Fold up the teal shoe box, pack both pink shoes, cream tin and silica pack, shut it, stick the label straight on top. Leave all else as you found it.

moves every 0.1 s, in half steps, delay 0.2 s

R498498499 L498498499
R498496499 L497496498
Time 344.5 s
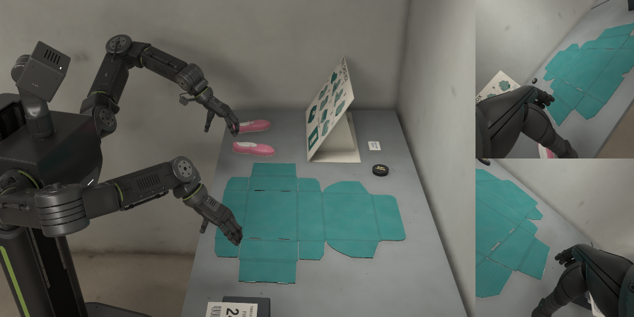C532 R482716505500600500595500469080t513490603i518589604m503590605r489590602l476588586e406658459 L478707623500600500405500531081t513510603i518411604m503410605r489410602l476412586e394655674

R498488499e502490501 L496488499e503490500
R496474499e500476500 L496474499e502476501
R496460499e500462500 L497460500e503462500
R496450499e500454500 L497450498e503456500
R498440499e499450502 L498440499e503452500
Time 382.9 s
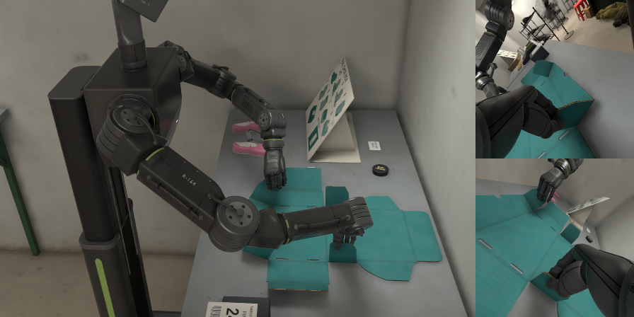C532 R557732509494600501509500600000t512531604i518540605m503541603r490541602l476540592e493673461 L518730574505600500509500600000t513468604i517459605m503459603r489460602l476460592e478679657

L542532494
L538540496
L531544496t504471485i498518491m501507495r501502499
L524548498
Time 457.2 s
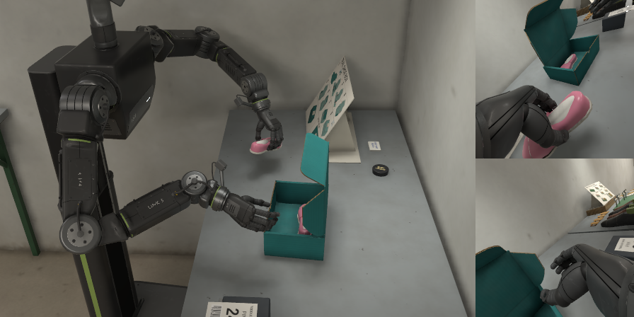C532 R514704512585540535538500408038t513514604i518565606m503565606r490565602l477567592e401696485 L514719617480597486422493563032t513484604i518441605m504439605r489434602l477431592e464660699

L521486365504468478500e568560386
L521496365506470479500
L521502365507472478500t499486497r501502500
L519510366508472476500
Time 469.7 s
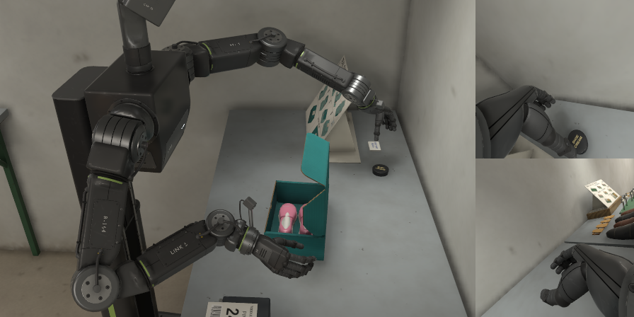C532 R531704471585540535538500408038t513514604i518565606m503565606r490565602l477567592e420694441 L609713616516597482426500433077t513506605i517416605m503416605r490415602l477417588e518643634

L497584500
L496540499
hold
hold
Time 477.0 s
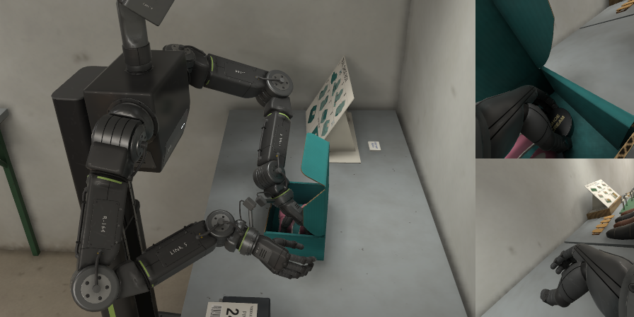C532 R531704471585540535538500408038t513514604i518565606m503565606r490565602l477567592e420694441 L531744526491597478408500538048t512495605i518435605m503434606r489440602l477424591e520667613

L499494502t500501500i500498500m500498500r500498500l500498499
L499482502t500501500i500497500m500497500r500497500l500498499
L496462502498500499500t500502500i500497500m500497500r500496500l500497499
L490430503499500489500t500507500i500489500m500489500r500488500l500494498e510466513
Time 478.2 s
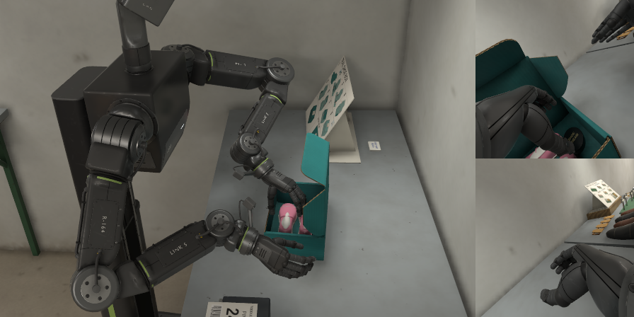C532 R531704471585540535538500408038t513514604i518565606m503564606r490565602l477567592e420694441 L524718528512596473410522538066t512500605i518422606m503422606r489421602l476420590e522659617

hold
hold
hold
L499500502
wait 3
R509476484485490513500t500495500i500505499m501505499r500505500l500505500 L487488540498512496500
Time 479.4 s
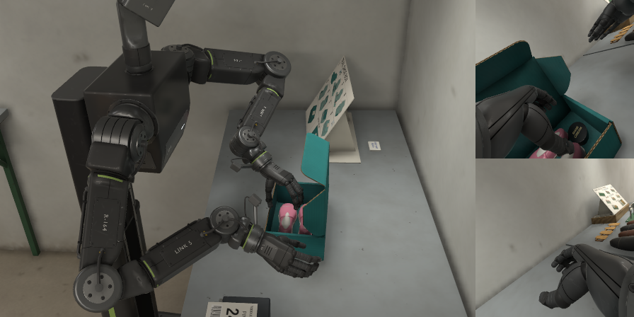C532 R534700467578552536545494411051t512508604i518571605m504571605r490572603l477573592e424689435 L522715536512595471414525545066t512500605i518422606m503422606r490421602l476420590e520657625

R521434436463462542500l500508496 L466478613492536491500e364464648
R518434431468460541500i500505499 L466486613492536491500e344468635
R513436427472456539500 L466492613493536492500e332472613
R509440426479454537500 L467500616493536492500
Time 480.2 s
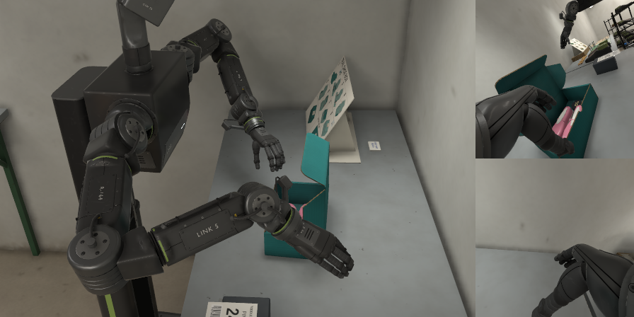C532 R539680443524591534586497448080t512490603i518587605m504589605r490589603l477588586e436655417 L512711576506591458444538574066t512500605i518422606m503422606r490421602l476420590e474644669

R482452415489444517500e527484501
R474454409490442513500e521472499
R466454403488440506500e515462497
R454456399486440499500e502454494
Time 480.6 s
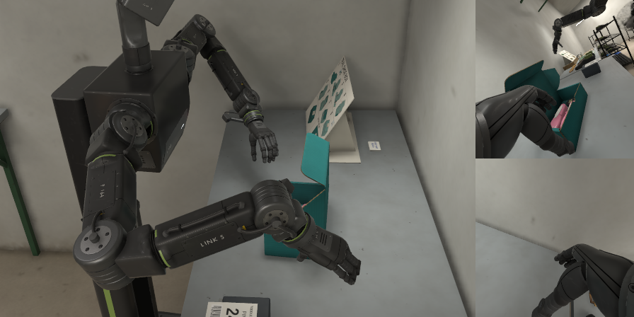C532 R536671429501595532597506478080t512490603i518587605m504589605r490589603l477588586e441652417 L509712587503589455456542579066t512500605i518422606m503422606r490421602l476420590e460641672

R445456400483440489500e492456494
R437460404479444484500e478456493
R437464411476450479500e471454495 Le503502500
R453476436482466484500e476466495
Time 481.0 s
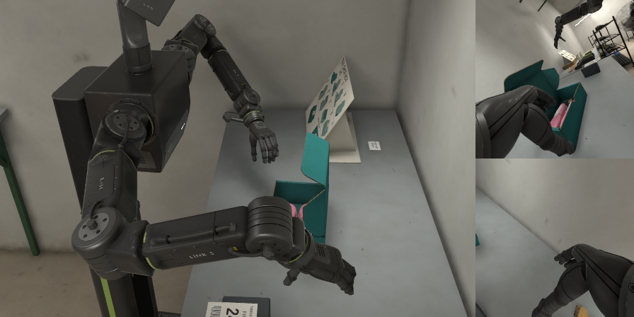C532 R528664410492597523599504514080t512490603i518587605m504589605r490589603l477588586e442644416 L509713587503589455456541579066t512500605i518422606m503422606r490421602l476420590e460641672

R474488468e488482496 L499500502
Re498494499
hold
R499498502
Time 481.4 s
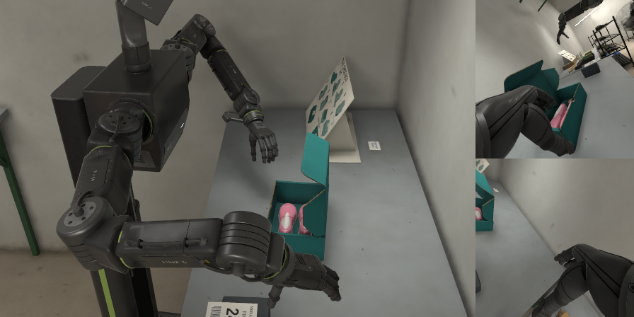C532 R521660400498599513594498533080t512490603i518587605m504589605r490589603l477588586e437638416 L509713587503589455456541579066t512500605i518422606m503422606r490421602l476420590e461640672

hold
B501503506
B501509518
B502515532
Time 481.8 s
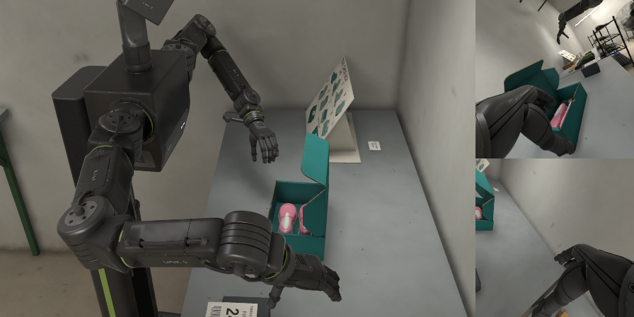C532 R521660400497599513594498533080t512490603i518587605m504589605r490589603l477588586e437638416 L509713588503589455455541579066t512500605i518422606m503422606r490421602l476420590e461641672

L500502510498500499500 B503521545
B503526555
B503530563
B504533569
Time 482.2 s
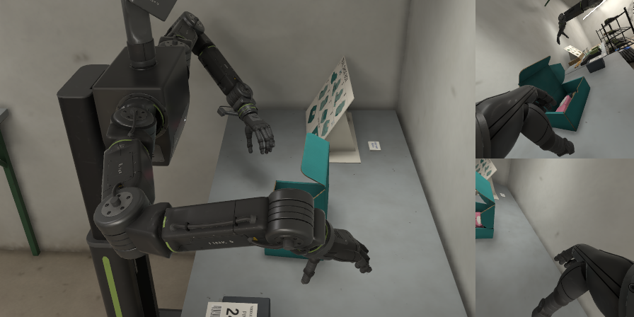C532 R539660418496599512590498543080t512490603i518587605m504589605r490589603l477588586e451638423 L506713603508589456447541574066t512500605i518422606m503422606r490421602l476420590e451641681

B504535573
B504535574
B503533571
B503531566
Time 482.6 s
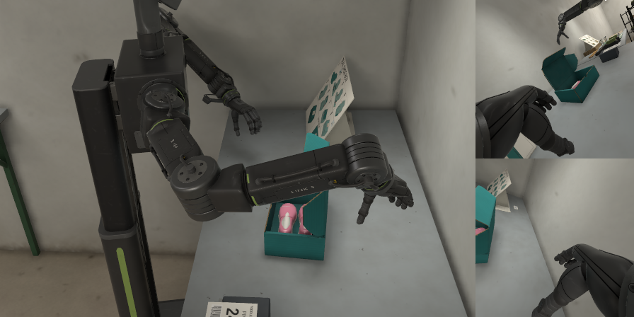C532 R568660460493599511579498561080t512490603i518587605m504589605r490589603l477588586e479638445 L496713634517589458433542561066t512500605i518422606m503422606r490421602l476420590e426641697

L497498498 B503528558
B503523548
B502517536
B502510523
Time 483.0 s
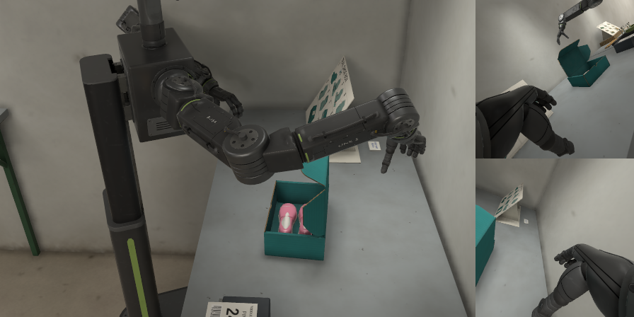C532 R584660502491599509566499575080t512490603i518587605m504589605r490589603l477588586e502638471 L481713659525589462422542547066t512500605i518422606m503422606r490421602l476420590e400641708

B501504510
B502503508
B506506518
B511511533
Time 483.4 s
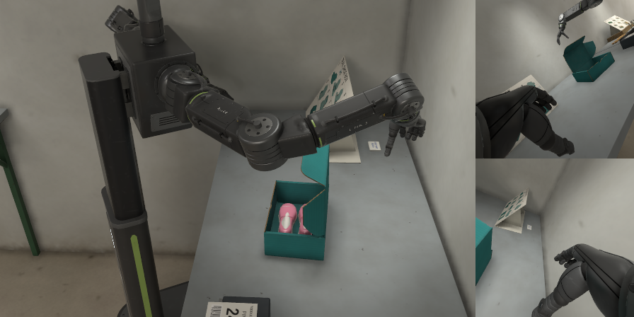C532 R588660516491599509561499579080t512490603i518587605m504589605r490589603l477588586e510638483 L476713666527589464420542542066t512500605i518422606m503422606r490421602l476420590e389641710

B515515545
B518519556
B521522564
B523525570
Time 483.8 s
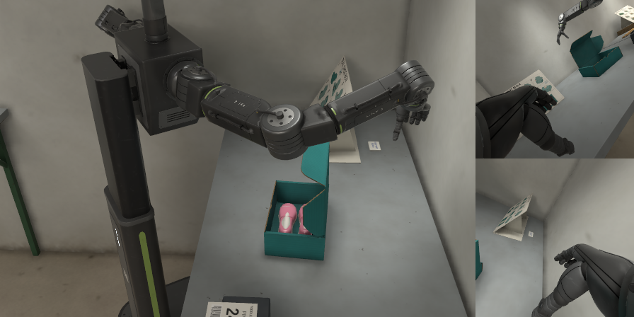C532 R598660540490599508552498585080t512490603i518587605m504589605r490589603l477588586e521638496 L469713677531589467415542533066t512500605i518422606m503422606r490421602l476420590e380641712

B523526573
B523525573
B522524571
B521523566
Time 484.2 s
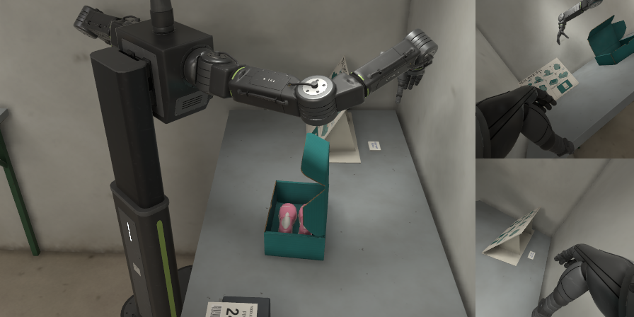C532 R609660592488599506533498595080t512490603i518587605m504589605r490589603l477588586e542638531 L453713699537589474410542514066t512500605i518422606m503422606r490421602l476420590e359641713

B518520558
B515516547
R498498493501500498500 B512512536
B508508523
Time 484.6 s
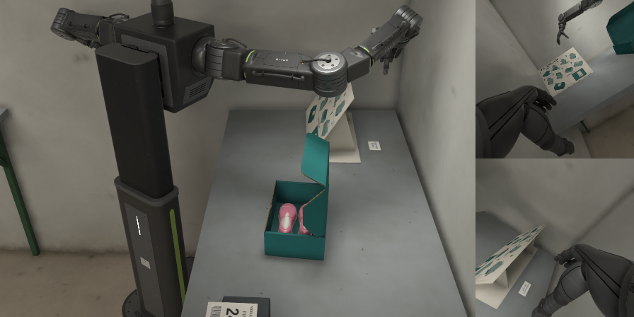C532 R608660639488599503514499599080t512490603i518587605m504589605r490589603l477588586e555638568 L435713714542589482409542497066t512500605i518422606m503422606r490421602l476420590e339641710

hold
hold
hold
hold
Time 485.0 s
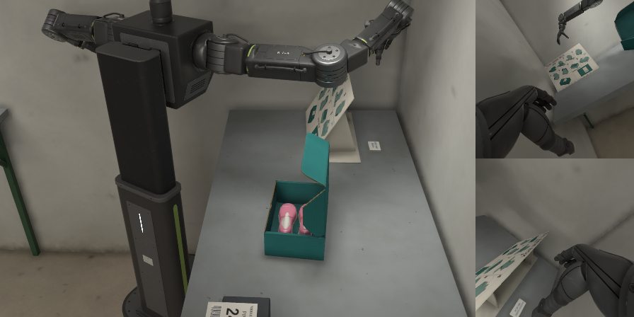C532 R606660653488599503508498600080t512490603i518587605m504589605r490589603l477588586e557638582 L429713718543589484410542492066t512500605i518422606m503422606r490421602l476420590e332641707

hold
hold
hold
hold
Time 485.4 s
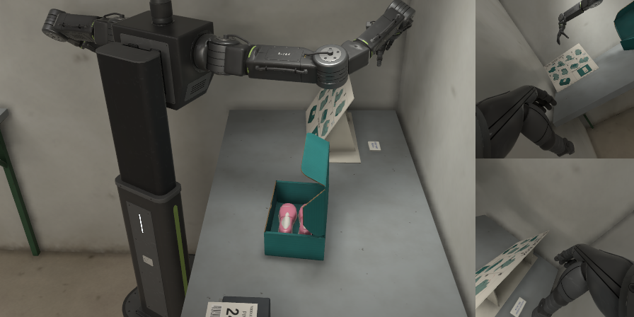C532 R606660652488599503508498600080t512490603i518587605m504589605r490589603l477588586e557638582 L430713717542589484409542492066t512500605i518422606m503422606r490421602l476420590e333641708

hold
R498504499 L498504499
R498516499e500518503 L498516499e502518501
R497534500e502534501 L498534499e502534501
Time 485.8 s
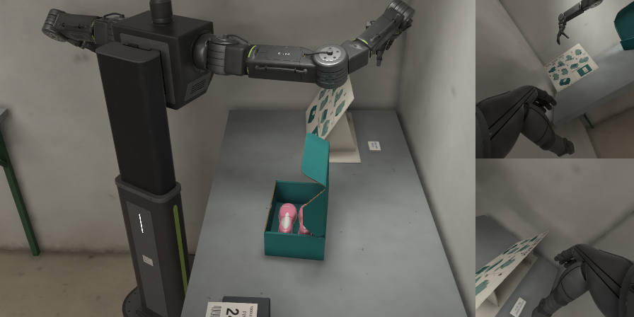C532 R606660652488599503509498600080t512490603i518587605m504589605r490589603l477588586e557638582 L430713717543589484409542492066t512500605i518422606m503422606r490421602l476420590e333641708

R498550499e500546500 L498552499e502548504
R498556499e500550497 L498560499e505554506
R497554498e500552500 L498556499e504552505
R497550498e500550500 L498550499e502550501
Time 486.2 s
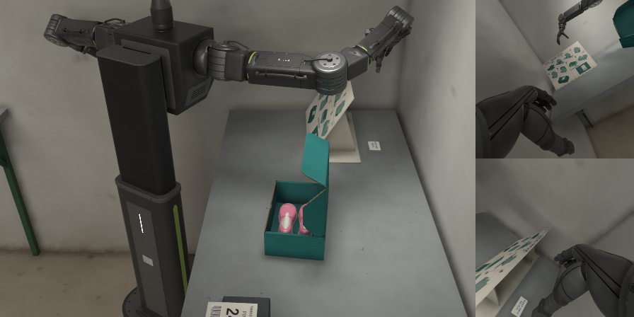C532 R606667652488599503508498600080t512490603i518587605m504589605r490589603l477588586e557642582 L430719717543589484409542492066t512500605i518422606m503422606r490421602l476420590e333645708

R498544499e502548501 L498546499e500548500
R498538499e502546504 L498540499e498546496
R497524500e502538504 L497526500e495534494
hold
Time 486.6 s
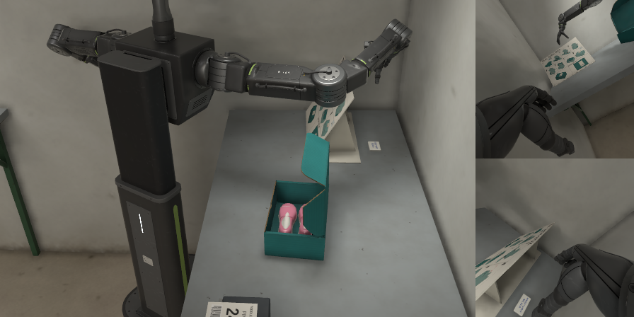C532 R606676652488599503509498600080t512490603i518587605m504589605r490589603l477588586e557651581 L430729717543589484409542492066t512500605i518422606m503422606r490421602l476420590e333655709

hold
hold
hold
R502532481
R507564465
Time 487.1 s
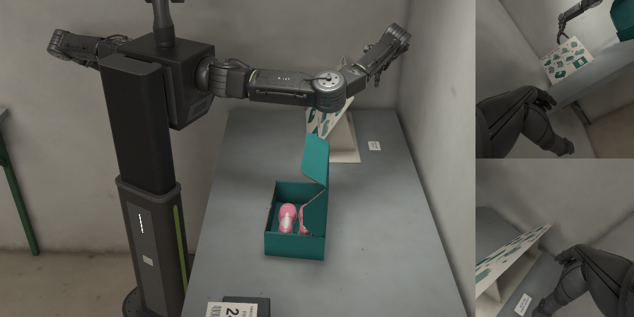C532 R606678652488599503509498600080t512490603i518587605m504589605r490589603l477588586e557656582 L430731718542589484409542492066t512500605i518422606m503422606r490421602l476420590e333659708

R509586452
R511590450
R511592450
R509594452
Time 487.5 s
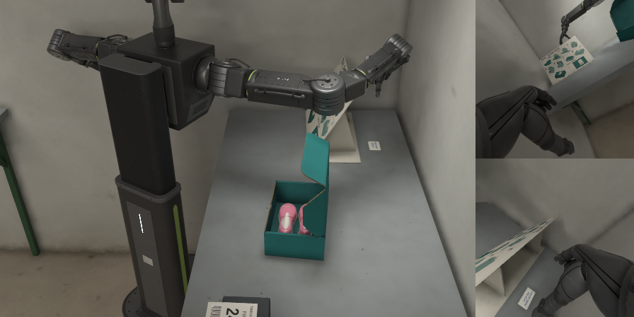C532 R607687647488599503508498600080t512490603i518587605m504589605r490589603l477588586e556657578 L430731718543589484409542492066t512500605i518422606m503422606r490421602l476420590e333659708

R510594455
R510594460
R509598474
R509598492
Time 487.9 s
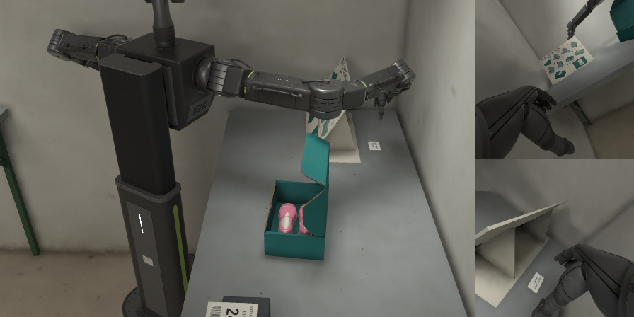C532 R609704639488599503508498600080t512490603i518587605m504589605r490589603l477588586e554658574 L430731718543589484409542492066t512500605i518422606m503422606r490421602l476420590e333659708

R508596516
R506590538
R503580558
R502570572e517542566
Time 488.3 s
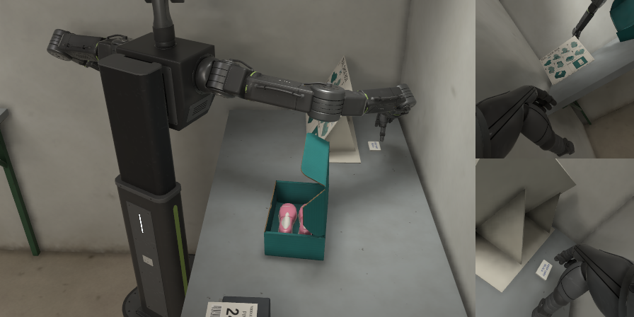C532 R611722637488599503509498600080t512490603i518587605m504589605r490589603l477588586e555662577 L430731717542589484409542492066t512500605i518422606m503422606r490421602l476420590e333659708

R504558584e516540578
R505546585
R501528561
R500512530
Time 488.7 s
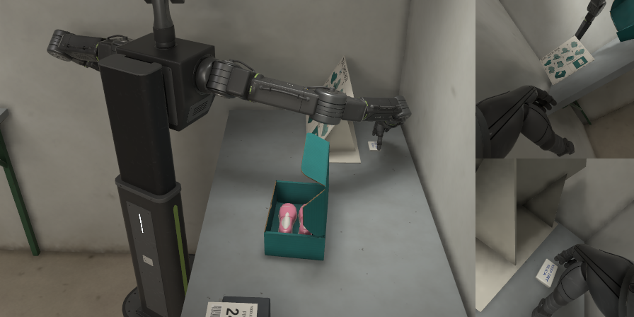C532 R612736649487599503508498600080t512490603i518587605m504589605r490589603l477588586e558670589 L430731718542589484409542492066t512500605i518422606m503422606r490421602l476420590e332659708

hold
L498498496
hold
R499500502t500502501i500498501m500497500r500498499l500498501
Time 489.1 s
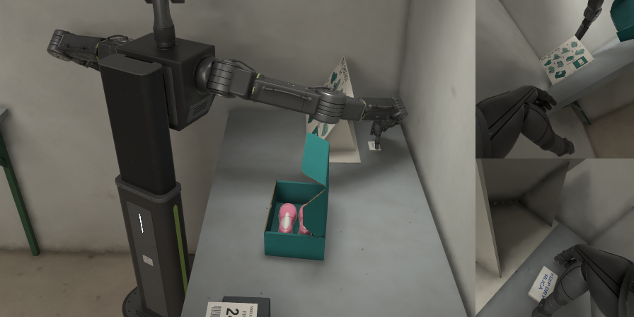C532 R613740656488599503508498600080t512490603i518587605m504589605r490589603l477588586e559674596 L430731718543589484409542492066t512500605i518422606m503422606r490421602l476420590e332659707

R499512502t500504501i500496500m500495500r500496499l500497502
R498522499m500495500
R497526498t500504501i500496500m500495500r500495500
R498522499t500503500i500496500m500495500r500494500l500497502
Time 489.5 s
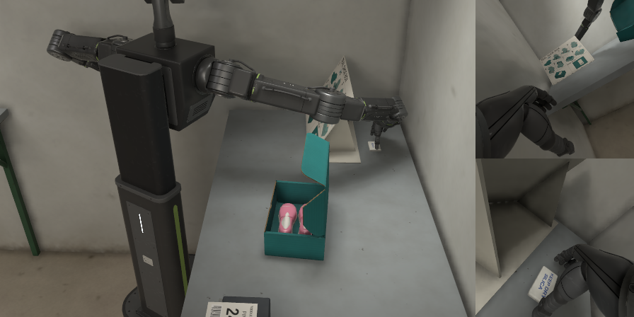C532 R613740657488599503509498600080t512492604i518585606m504587605r490587602l477586587e559674596 L430731717543589484409542492066t512500605i518422606m503422606r490421602l476420590e332659707

R498516499i500495500m500495500r500494500l500496502
R498508499i500495500m500495500r500494500
Ri500496500m500495500r500494500l500497501
R498502499t500499500i500495500m500495500r500494500l500496502
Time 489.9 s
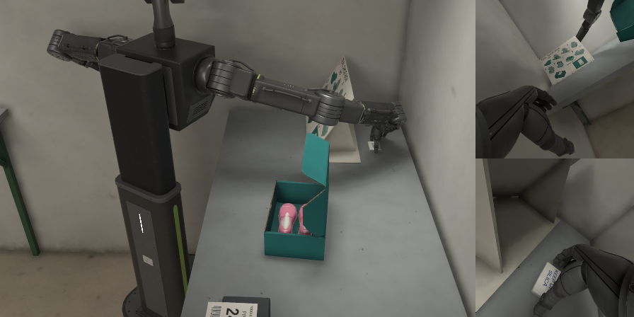C532 R613745657488599503509498600072t512495604i518579605m504581605r490580602l477583589e559676598 L430731717543589484409542492066t512500605i518422606m503422606r490421602l476420590e332659707

Rt500495499i500495500m500495500r500494500l500497501
Ri500495500m500495500r500494500l500496502
Ri500495500m500495500r500495500l500492501
Ri500495500r500495500l500492501
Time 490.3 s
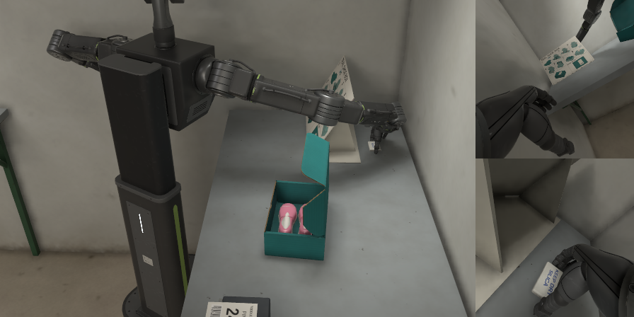C532 R613745657488599503509498600068t512495605i518573605m504577605r490573602l476578590e558677598 L429731717543589484410542492066t512500605i518422606m503422606r490421602l476420590e332659707

Ri500495500m500495501r500495500
Ri500495500m500495501r500495500l500495500
Ri500495500r500495500l500495500
R498502496i500495500r500496500l500495500
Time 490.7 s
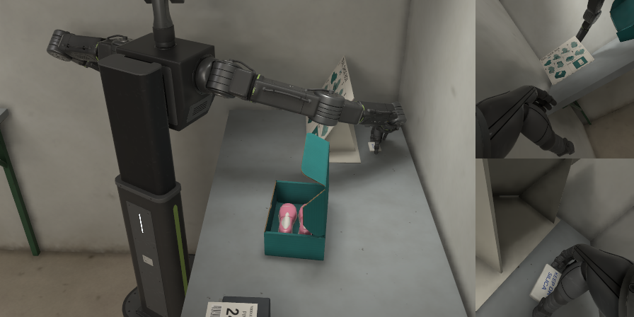C532 R613745657488599503508498600067t512492604i518567605m504576605r490567602l477570592e558677598 L429731717543589484410542492066t512500605i518422606m503422606r490421602l476420590e332659708

Ri500495500m500495500r500495500l500495500
Ri500495500l500495500
Ri500500499r500496500l500495500
Ri500501500m500495500r500501500l500495500
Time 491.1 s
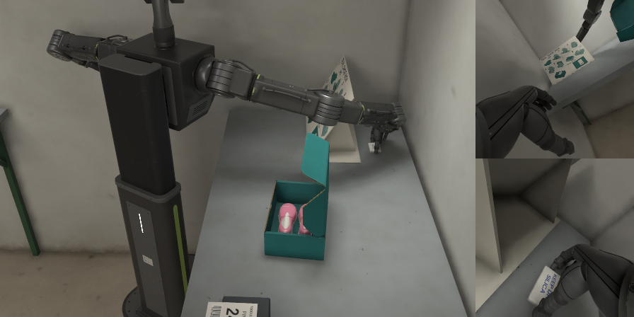C532 R613745657488599504508497600065t512491604i518562606m504575605r490562602l477564592e558677598 L429731718543589484410542492066t512500605i518422606m503422606r490421602l476420590e332659708

Rl500495500
Rl500495500
Rm499495500l500494500
Rl501494500
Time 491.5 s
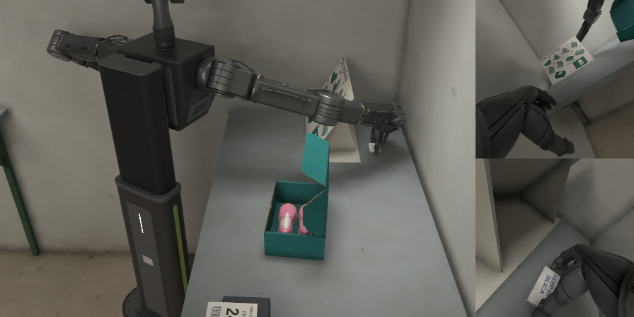C532 R613745657488599504508497600065t513490603i518562605m504573605r490561602l476558592e558677598 L429731717543589484410542492066t512500605i518422606m503422606r490421602l476420590e332659708

Rl501494500
Rm500495500l500494500
Rl500495500
Rm500495500l500495500
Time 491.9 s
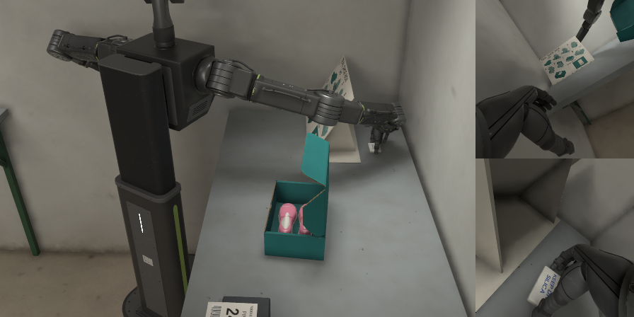C532 R613745657488599504508497600064t513491604i518563606m503572605r490562602l477551592e558677598 L429731717543589484410542492066t512500605i518422606m503422606r490421602l476420590e332659708

Rm500495500
Rm500495500
Rm500495500
Rm500495500
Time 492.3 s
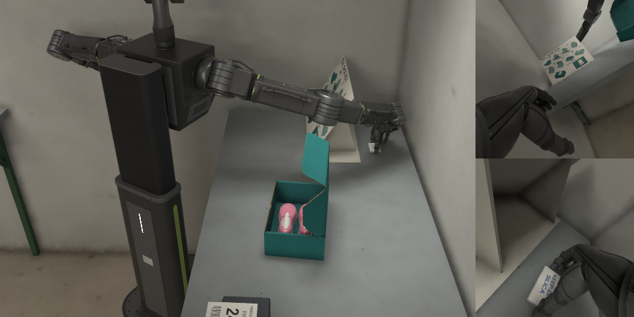C532 R613745657488599504508497600063t513491604i518563606m503570605r490562602l477545592e558677598 L429731717543589484410542492066t512500605i518422606m503422606r490421602l476420590e332659708

Rm500495500
Rm500495500
Rm500495500
Rm500495500
Rm500495500
R498500496m500495500
Rm500495500
Rm500495500
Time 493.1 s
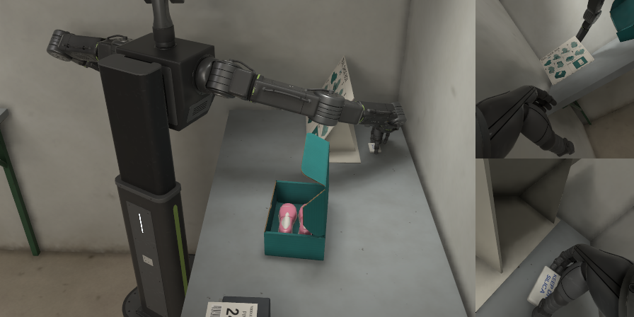C532 R613745657488599504508497600060t513491604i518563606m503564605r490562602l477544592e558677598 L429731717543589484410542492066t512500605i518422606m503422606r490421602l476420590e332659708

Rm500495500
R498500499t500505502i500498500m500499500l499506500
Rt500511502i500495499m500498499l500514500
Rt500517503i500492498m500497498r500499500
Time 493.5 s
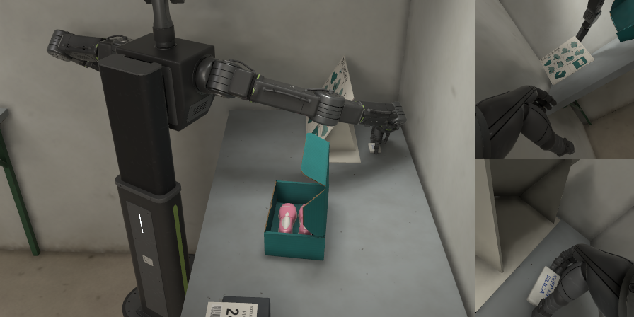C532 R613745657488599503509498600059t513491604i518562606m504562606r490562602l477544592e558677598 L430731717543589484410542492066t512500605i518422606m503422606r490421602l476420590e332659708

Rt500518503i500491498m500496499
R498498499m500495499r500498500
R498496499
R498490499
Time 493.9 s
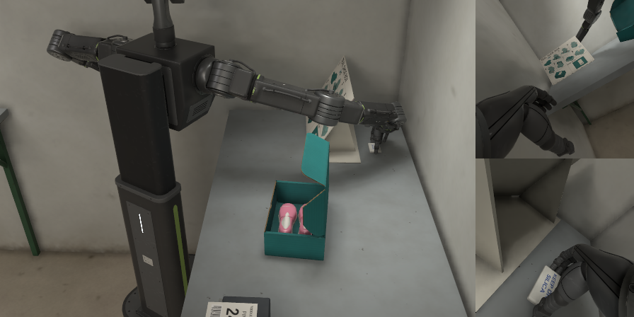C532 R613745657488599503509498600055t513494604i518562605m504562605r490562602l477558592e558677598 L430731717543589484409542492066t512500605i518422606m503422606r490421602l476420590e332659708

R500482497
R497464478
R493446450
R492432426
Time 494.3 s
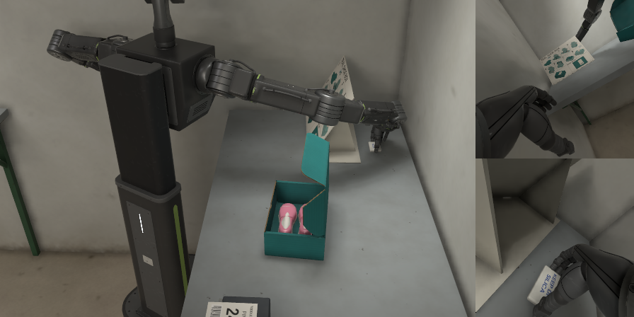C532 R613743656488599503508498600055t513494605i518562605m503562605r490561602l477558592e559676597 L430731717542589484409542492066t512500605i518422606m503422606r490421602l476420590e332659707

R491426413
R490418417
R490410427
R489400451
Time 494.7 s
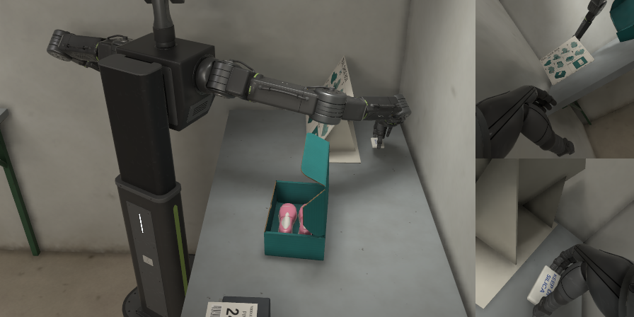C532 R612731644489599503509498600055t513494605i518562605m503562605r490561602l477558592e557668585 L430731717543589484410542492066t512500605i518422606m503422606r490421602l476420590e332659707

R487390480
R484388508
R484388528
R483392542
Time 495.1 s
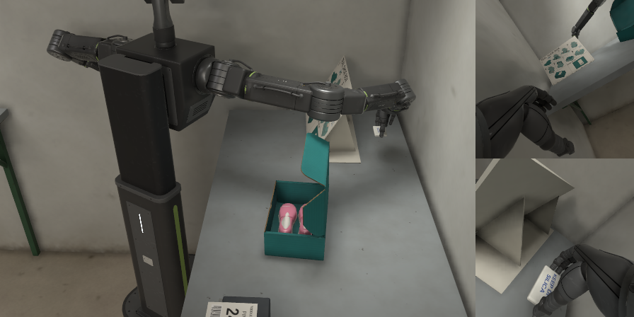C532 R610714636489599503509498600055t513494605i518562605m503562605r490561602l477558592e554660574 L430731717543589484409542492066t512500605i518422606m503422606r490421602l476420590e332659708

R482394549
R483396552
R483398552
R487422540
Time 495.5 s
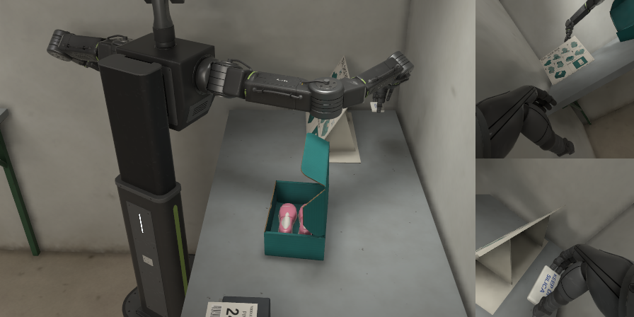C532 R607695644488599503509498600055t513494605i518562605m503562605r490561602l477558592e554657574 L430731717542589484409542492066t512500605i518422606m503422606r490421602l476420590e332659708

R491456521t499515502r500498499
hold
hold
hold
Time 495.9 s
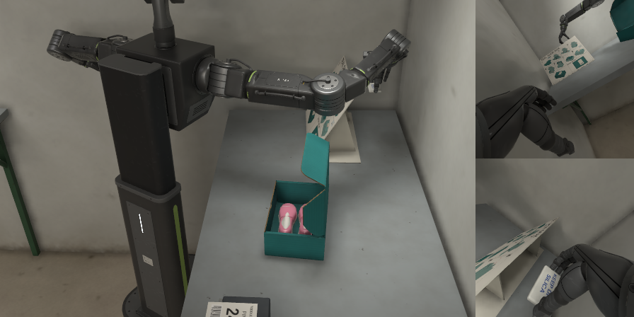C532 R606682651488599503509498600055t513494604i518561605m503562605r490561602l477558592e556657580 L430731718543589484409542492066t512500605i518422606m503422606r490421602l476420590e332659708

Re500494497
R498492499 L498494499
R497478500e500474500 L498480499e500478503
R497462500e500458500 L498462499e502462501
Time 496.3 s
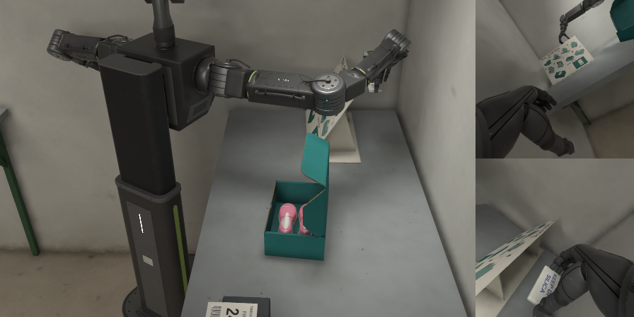C532 R606682650488599503509498600055t512494604i518561605m503562605r490561602l477558592e557657580 L430731717543589484409542492066t512500605i518422606m503422606r490421602l476420590e332659708

R498444499e500444500 L498444499e502446501
R497436498e502442501 L497436500e498440499
R497434498e500444503 L498436499e497440498
R498440499e500446503 L498442499e500444500
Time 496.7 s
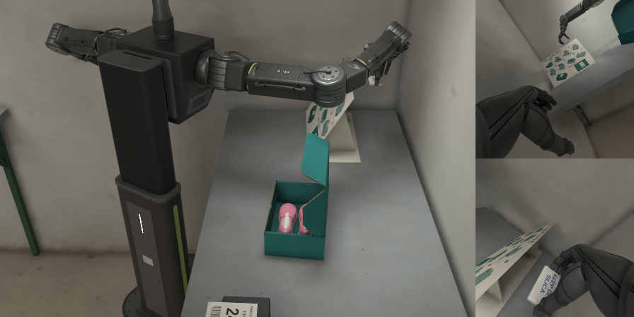C532 R606675651488599503509498600055t512494604i518561605m503562605r490561602l477558592e556651580 L430724717543589484410542492066t512500605i518422606m503422606r490421602l476420590e332653708

R498454499e500448500 L498454499e504450505
R498474499e498466499
hold
L498498499
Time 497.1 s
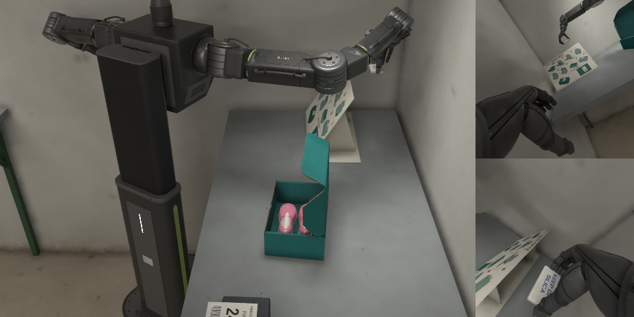C532 R606665651488599503509498600055t512494604i518561605m503562605r490561602l477558592e557641580 L430714717543589484409542492066t512500605i518422606m503422606r490421602l476420590e332643707

hold
hold
L498498499
B499499495
B495497483
